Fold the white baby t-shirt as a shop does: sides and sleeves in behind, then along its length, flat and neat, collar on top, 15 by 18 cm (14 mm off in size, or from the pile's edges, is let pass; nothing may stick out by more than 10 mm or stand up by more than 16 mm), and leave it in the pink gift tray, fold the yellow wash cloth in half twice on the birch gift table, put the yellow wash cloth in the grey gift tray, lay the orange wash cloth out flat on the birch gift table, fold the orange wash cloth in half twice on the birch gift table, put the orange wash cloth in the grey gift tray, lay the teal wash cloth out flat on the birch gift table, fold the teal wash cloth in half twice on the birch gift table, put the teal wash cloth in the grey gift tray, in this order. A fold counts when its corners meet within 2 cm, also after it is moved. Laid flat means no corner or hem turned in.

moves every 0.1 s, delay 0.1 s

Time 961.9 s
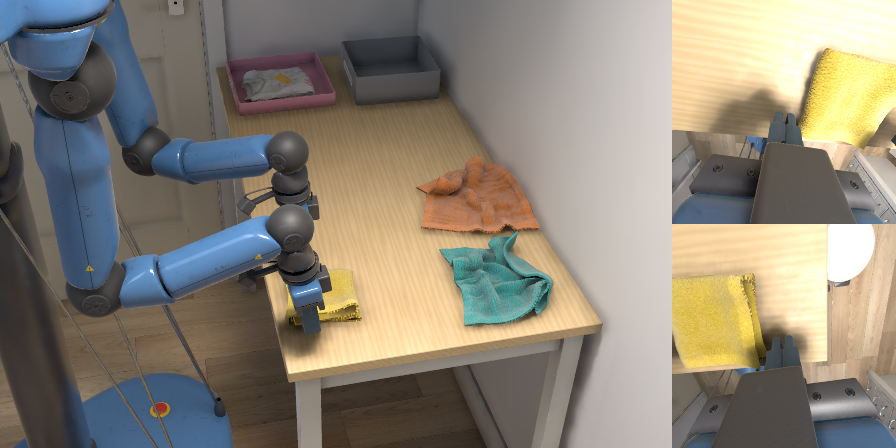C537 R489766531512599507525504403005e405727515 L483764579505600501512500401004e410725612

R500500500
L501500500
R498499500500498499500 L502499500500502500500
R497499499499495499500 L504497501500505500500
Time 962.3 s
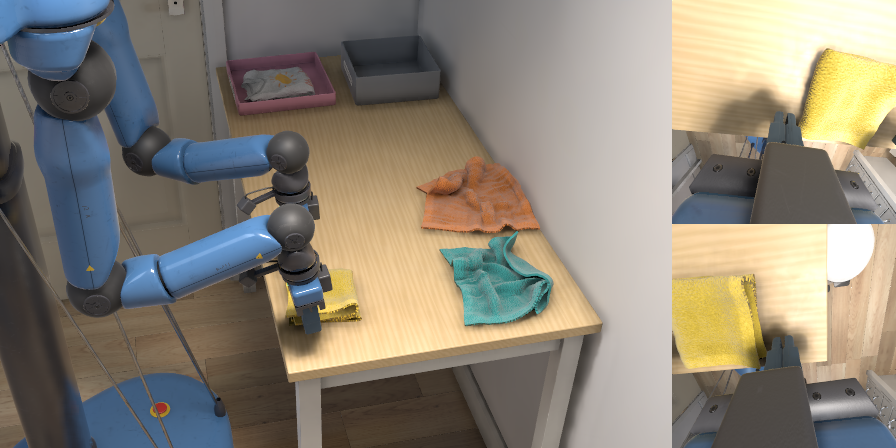C537 R489766531513599507526503403005e405727515 L483764579505600501511500401004e410725612

R496499499498493499500 L507496501500508500500
R495498499498492498500 L510495501500510500500
R494498499498490497500 L512495502501512500500
R493499499498489497500 L512495502501514500500
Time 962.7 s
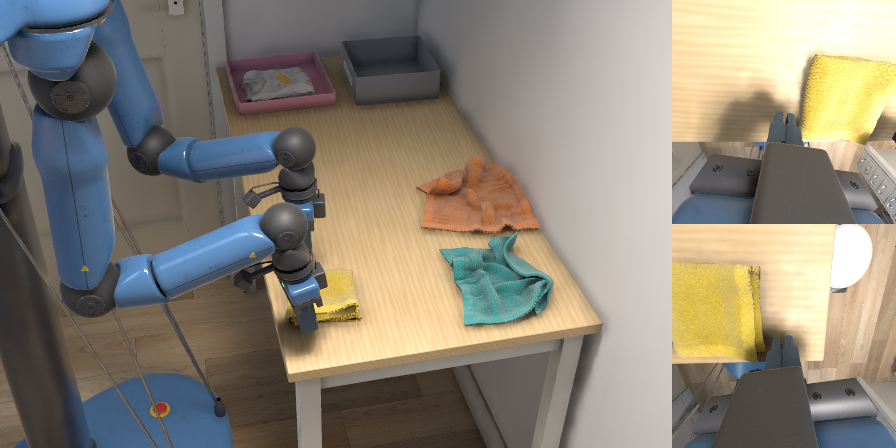C537 R487765530515599505538499407005e402727514 L487762579505600501496501400004e414724611

R493499499498489497500 L511495501501514500500
R493499499497488498500 L511495500501514500500
R493499500497488498500 L512496500501514500500
R493499500498489497500 L512497500501514500500
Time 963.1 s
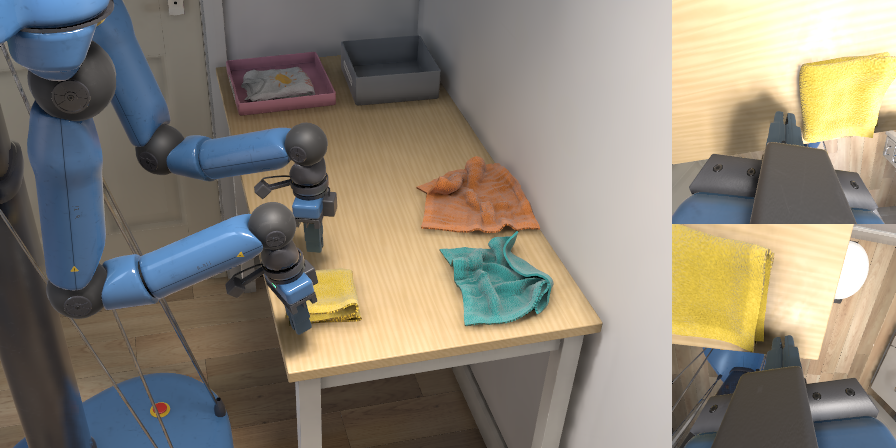C537 R484765530518598505554494416005e397726513 L492760580505600501475502403004e418722610

R494499500498489497500 L511497499501514500500
R494499500497488497500 L511497499501514500500
R494500500497488497500 L510498499501514500500
R494500500498489497500 L510499499500514500500
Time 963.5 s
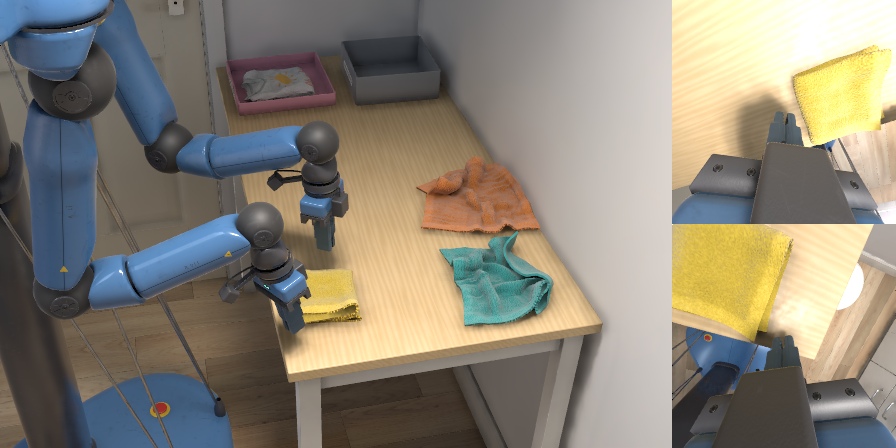C537 R482765530521598504566489425005e394725512 L496759579505600501457503410004e422721609

R494500500498489498500 L510499498500514500500
R494499500497488498500 L509499498500514500500
R494500501497488498500 L510500497500514501500
R493501502497489498500 L510501496501514501500
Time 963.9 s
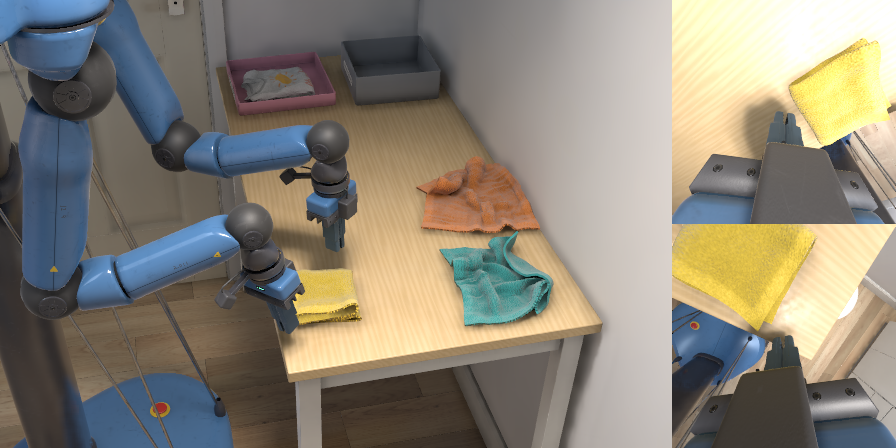C537 R479765530524597504577484439005e389724511 L501759578505600500438503421004e425719608

R493501503497489497500 L510500495501514500500
R493501504497488497500 L510500495500514501500
R493501506497488498500 L511501494500514501500
R493502507497489498500 L511501493500514501500
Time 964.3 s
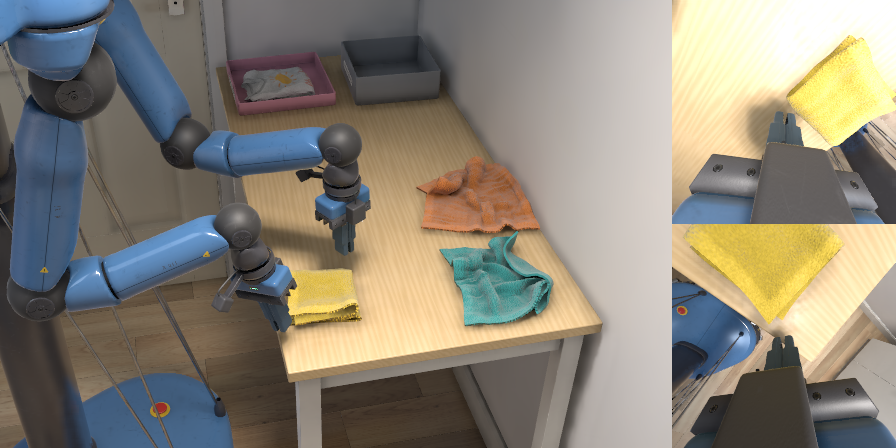C537 R476765532527596504586478454005e385723508 L505759576503600500423503437004e430717606

R493502507498489498500 L510502492500514501500
R494502507498489498500 L509502491500514501500
R494503508497488498500 L509502490500514500500
R495503508497488498500 L508503489500514500500
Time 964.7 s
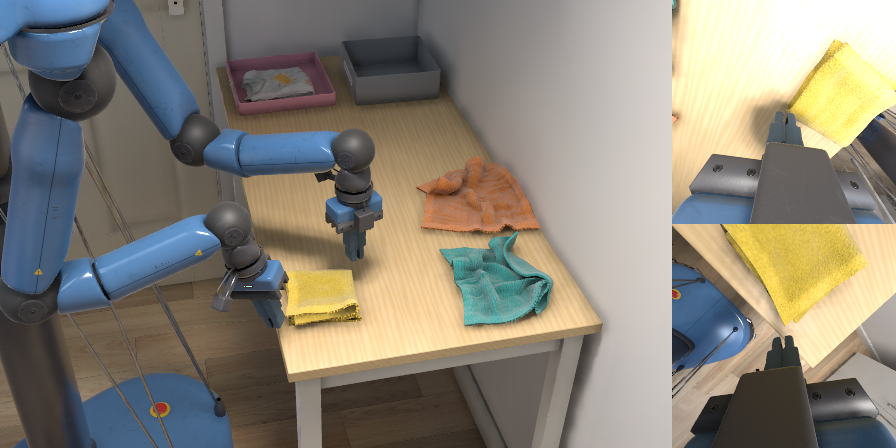C537 R473766535529596505592474471005e382722505 L510760572501600500411501455004e435714603

R496503508497489498500 L507504487500514501500
R497503508497489499500 L506504486500514501500
R498504508497488500500 L506506484500512500500
R499505508497489501500 L504510482500509500500
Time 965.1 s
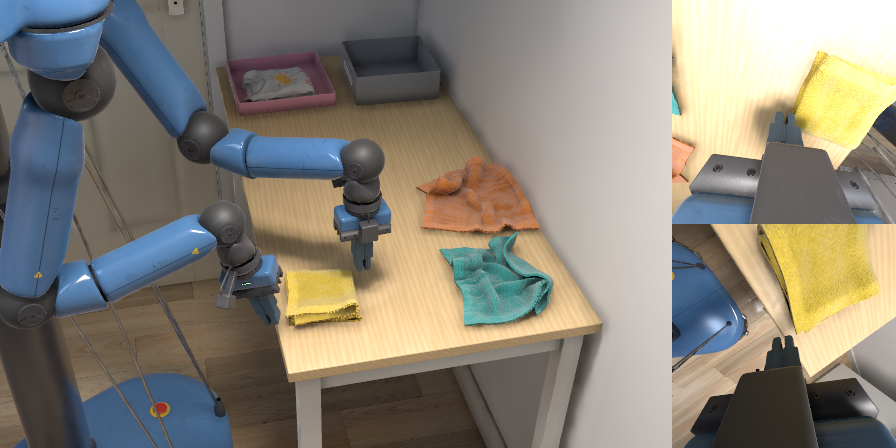C537 R472768539530595506595471489005e382721502 L513762567500600500403500475004e440710600

R499506508497490501500 L503517480
R499505508497491501500 L501522480500501500500
R499504506497492501500 L498519485
R500503504498495500500 L496514492
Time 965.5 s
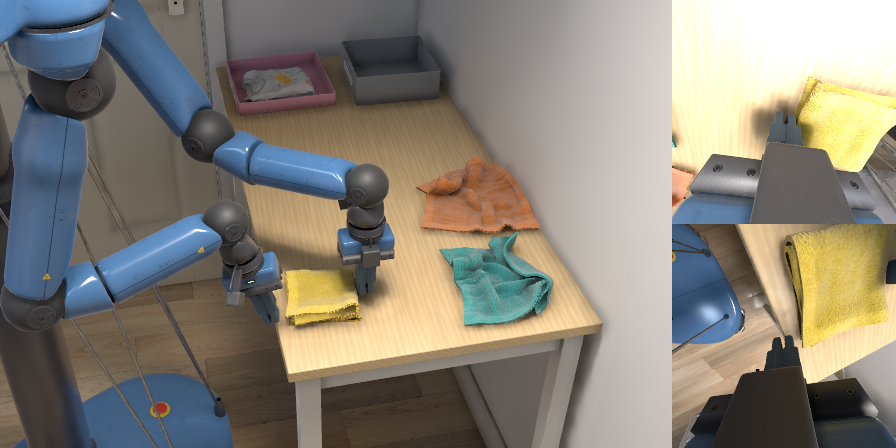C537 R471771542527596505596473506005e386722501 L513771558500600500402500481004e443706594

R501502502499498500500 L497507497
R502500501500499500500 L498502499
R503499501
R505500501
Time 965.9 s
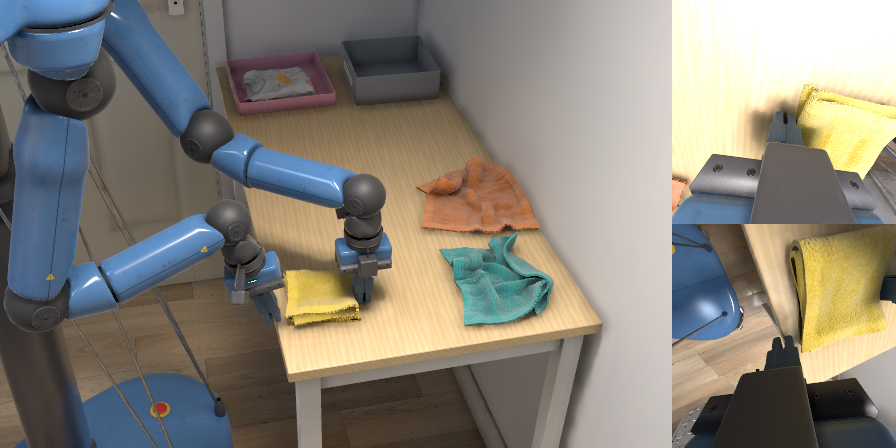C537 R472771543527596505596472509005e386722502 L513773557500600500402500481004e442706594

R507500501
R507499501 L500500500
R507499500
R507500500
